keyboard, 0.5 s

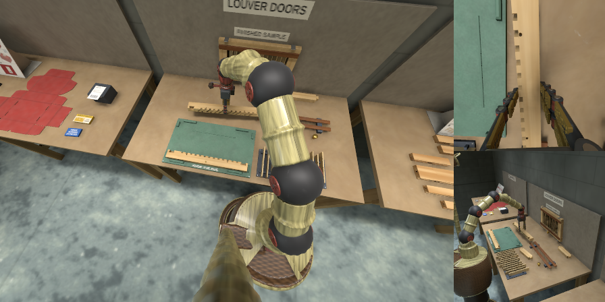R -6 757 629, -2 100 1, 9 0 100, 47. Base. Head 11 66. Camera 846, 0 92 40, 100 0 0

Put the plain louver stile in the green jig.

> a59 f2 s96 e5 x10
